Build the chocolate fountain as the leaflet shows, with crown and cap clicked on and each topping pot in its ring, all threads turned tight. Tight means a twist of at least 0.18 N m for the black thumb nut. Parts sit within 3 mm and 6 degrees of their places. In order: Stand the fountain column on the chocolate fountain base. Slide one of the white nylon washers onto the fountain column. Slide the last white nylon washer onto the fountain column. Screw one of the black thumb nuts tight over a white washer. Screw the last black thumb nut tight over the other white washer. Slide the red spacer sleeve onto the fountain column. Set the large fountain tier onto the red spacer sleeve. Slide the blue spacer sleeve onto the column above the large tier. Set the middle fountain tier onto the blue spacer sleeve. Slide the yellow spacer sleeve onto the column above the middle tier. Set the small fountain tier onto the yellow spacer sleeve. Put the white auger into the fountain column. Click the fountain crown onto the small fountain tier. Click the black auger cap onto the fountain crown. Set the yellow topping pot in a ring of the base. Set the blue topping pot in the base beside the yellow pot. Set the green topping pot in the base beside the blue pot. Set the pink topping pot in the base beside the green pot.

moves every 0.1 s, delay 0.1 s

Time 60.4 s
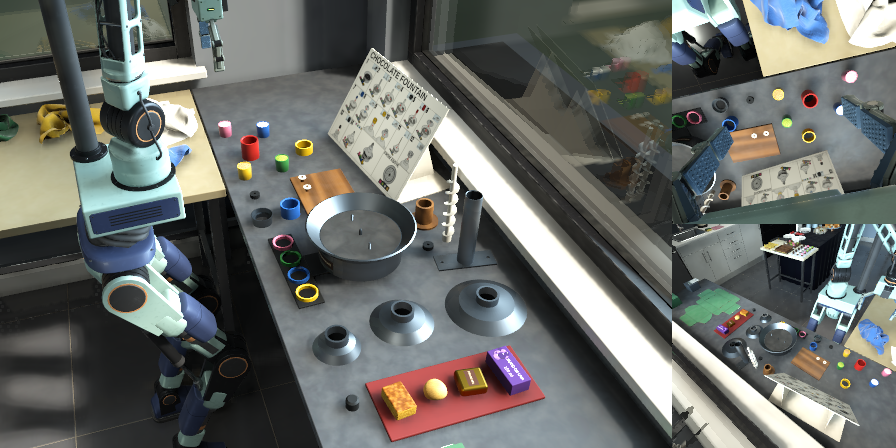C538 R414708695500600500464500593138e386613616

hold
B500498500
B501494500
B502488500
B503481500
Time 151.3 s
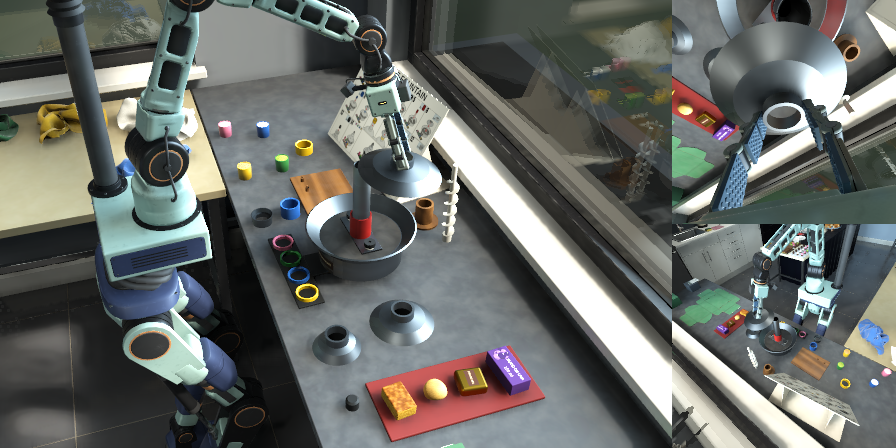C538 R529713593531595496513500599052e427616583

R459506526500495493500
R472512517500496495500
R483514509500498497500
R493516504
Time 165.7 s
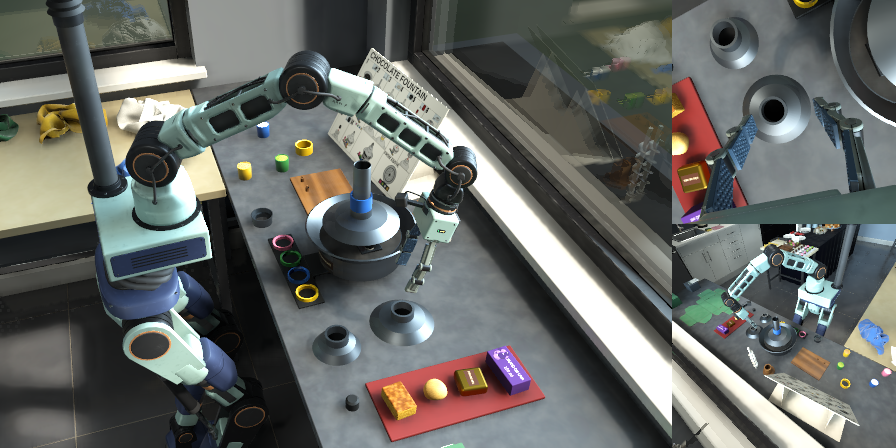C538 R536767550468595495484500599080e481658567

R500518489499501502500
R501508496
hold
hold
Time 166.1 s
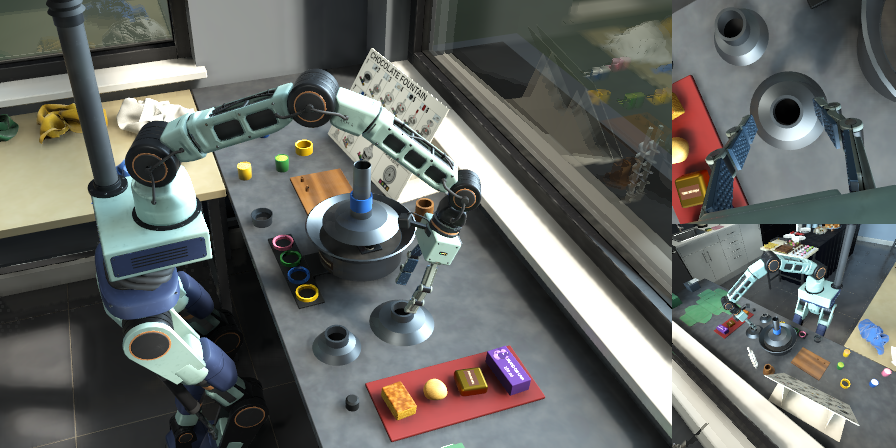C538 R536774546466594495485500599080e485666564

hold
hold
R498513500
R497526500
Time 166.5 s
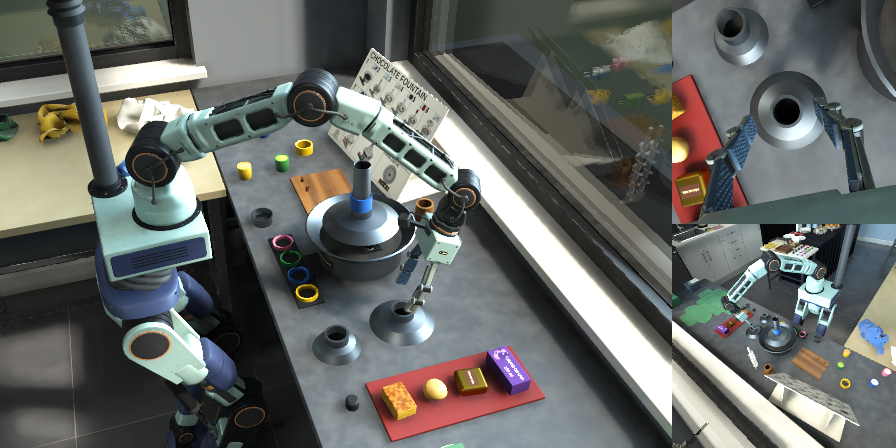C538 R536774546466594495485500599080e485666564

R496530500
R497524500
R498513500
R499504500
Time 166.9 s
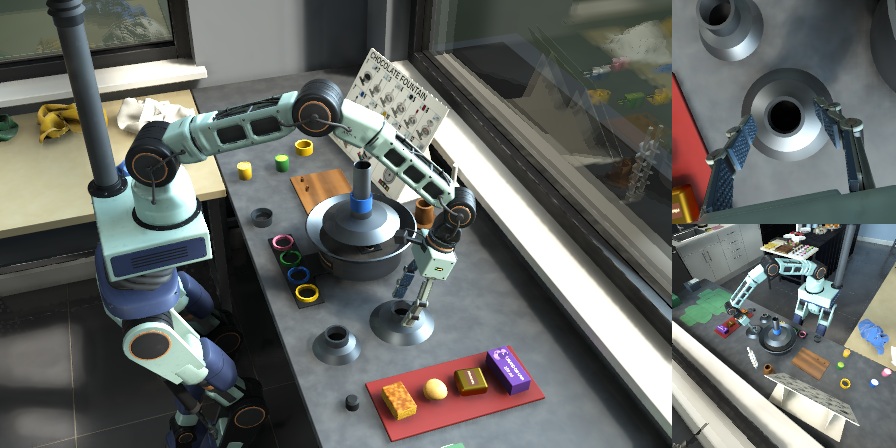C538 R534786546466594495485500599080e487671564

hold
hold
R500500500500500500460
R500500500500500500460
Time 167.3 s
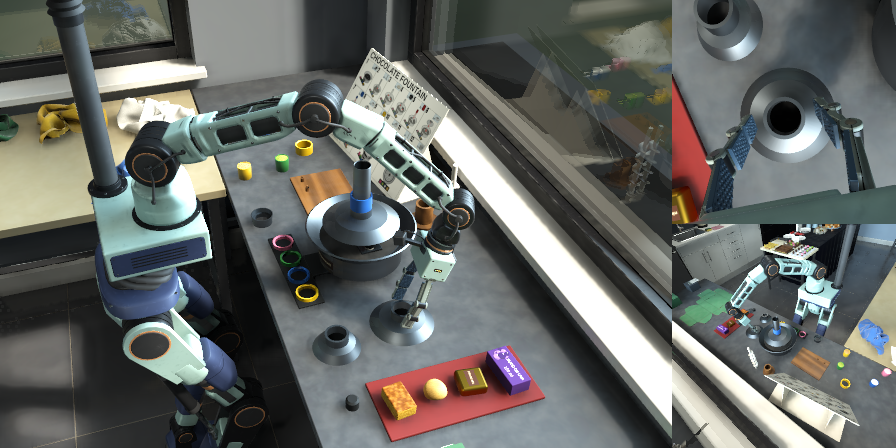C538 R534786546466594495485500599080e487672564

R500500500500500500460
R500500500500500500460
R500500500500500500460
R500500500500500500490
